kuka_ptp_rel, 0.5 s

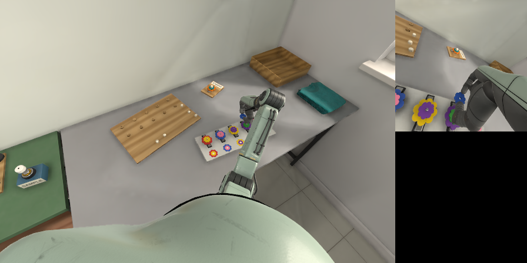R joints 3 31 89 20 -88 -29, 728 55 60, -1 0 -100, 86 52 0, 13, tips 22 33 129, 23 77 131, 8 54 76, -14 52 67. Torso joints 570. Base. Head 24 54. Camera 97 30 740, 54 24 -81, 41 -91 0

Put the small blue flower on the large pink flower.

PTP_REL {A1 6.85, A2 5.85, A3 -11.67, A4 1.40, A5 4.73, A6 -4.00}
GRIP(0.0)
